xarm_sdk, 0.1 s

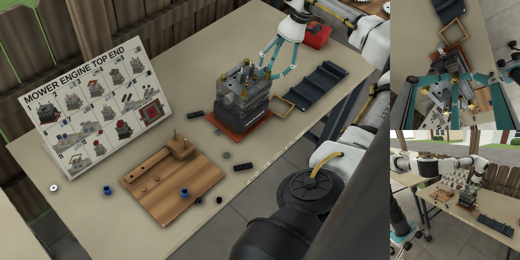R 389 -724 205, 17 23 -96, -46 88 12, 23, tips 0 -19 199, 15 9 200, -16 9 200. Base. Camera 8 103 1024, 40 -48 -79, -77 -64 0
arm.set_servo_cartesian([389.0, -723.6, 205.1, 172.6, 14.9, -154.1])
arm.set_gripper_position(114)
arm.move_thumb(0.0, -18.5, 199.3)
arm.move_index(15.4, 8.8, 199.6)
arm.move_middle(-15.8, 9.0, 199.6)
base.move(0.0, 0.0, 0.0)

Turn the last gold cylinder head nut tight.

arm.set_servo_cartesian([390.6, -723.9, 204.0, 175.4, 13.7, -146.6])
arm.set_gripper_position(75)
arm.move_thumb(0.0, -14.5, 199.2)
arm.move_index(10.4, 5.8, 199.6)
arm.move_middle(-10.8, 6.0, 199.6)
base.move(0.0, -0.1, 0.0)
